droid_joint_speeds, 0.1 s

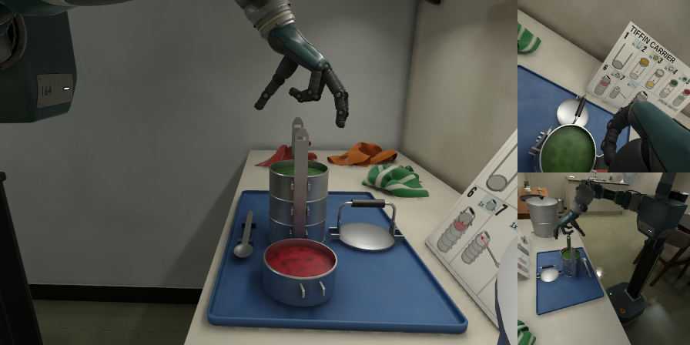R joints 98 40 -87 106 69 -92 84, 555 -90 252, -13 6 -99, 94 -31 -14, 85, tips 16 -26 117, 19 31 85, 4 118 123, -13 116 118, -18 33 81. Torso joints 689. Camera 432 -657 325, 9 95 -30, 100 -9 -1

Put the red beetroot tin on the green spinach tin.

[-0.06, 0.71, 0.15, 0.19, 0.16, 0.35, -1.13, 0.11, 0.000, 0.000, 0.000, 0.000, 0.000, 0.000, 0.000, 0.000, 0.000, 0.000, 0.000, 0.000, 0.000, 0.000, 0.000, 0.000]
